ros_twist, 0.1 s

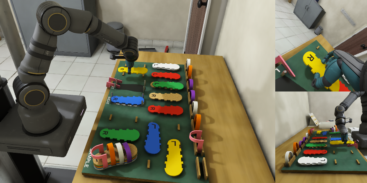R 360 351 67, -1 1 -100, 0 100 1, 22, tips 13 15 91, 14 62 92, 5 37 55. Base. Camera 488 -570 650, -8 79 -61, 99 10 1

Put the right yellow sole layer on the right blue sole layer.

twist: {linear: {x: -0.003, y: -0.225, z: -0.004}, angular: {x: 0.00, y: 0.00, z: 0.00}}
gripper: {position: 0.007}
thumb: {thumb_x: 0.000, thumb_y: 0.000, thumb_z: 0.000}
index: {index_x: 0.000, index_y: 0.000, index_z: 0.000}
middle: {middle_x: 0.000, middle_y: 0.000, middle_z: 0.000}
cmd_vel: {linear: {x: 0.000, y: 0.000}, angular: {z: 0.00}}
